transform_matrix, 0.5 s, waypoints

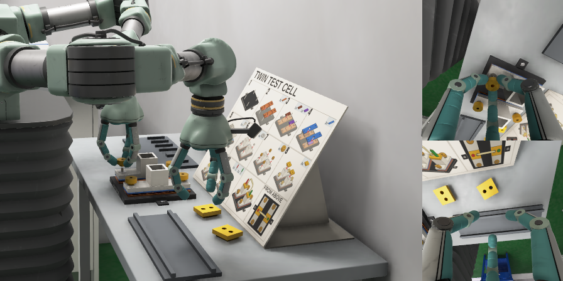R 411 -379 100, 0 1 -100, -61 -79 -1, 55, tips 0 -35 146, 31 17 147, -31 18 147. L 331 -35 63, 0 -1 -100, 58 81 -1, 19, tips 0 17 146, 15 -9 146, -16 -9 146. Base. Camera 10 -1537 535, 32 91 -27, 95 -32 4
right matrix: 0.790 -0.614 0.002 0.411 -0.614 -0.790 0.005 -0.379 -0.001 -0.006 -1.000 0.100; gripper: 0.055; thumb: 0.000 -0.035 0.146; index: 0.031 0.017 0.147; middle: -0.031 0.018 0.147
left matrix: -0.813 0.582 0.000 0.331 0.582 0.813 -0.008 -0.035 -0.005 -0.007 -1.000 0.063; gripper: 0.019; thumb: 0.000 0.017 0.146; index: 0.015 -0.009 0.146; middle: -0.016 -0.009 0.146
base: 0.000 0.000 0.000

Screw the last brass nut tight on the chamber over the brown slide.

right matrix: 0.790 -0.614 0.002 0.411 -0.614 -0.790 0.005 -0.380 -0.001 -0.005 -1.000 0.100; thumb: 0.000 -0.035 0.147; index: 0.030 0.017 0.147
left matrix: -0.813 0.582 0.000 0.331 0.582 0.813 -0.008 -0.034 -0.005 -0.007 -1.000 0.051; gripper: 0.004; thumb: 0.000 0.006 0.141; index: 0.000 -0.001 0.138; middle: 0.000 0.001 0.137
